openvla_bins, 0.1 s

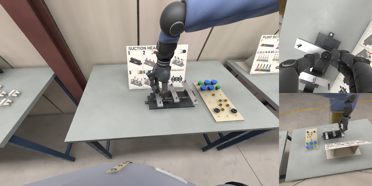R 110 -17 607, 1 66 75, -40 -69 60, 28, tips 0 -26 177, 15 24 178, -15 24 178. Base. Camera 575, 0 -66 -76

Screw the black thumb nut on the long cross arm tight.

129 128 128 128 105 101 49 128 128 128 128 128 128 128 128 128 128 128 128
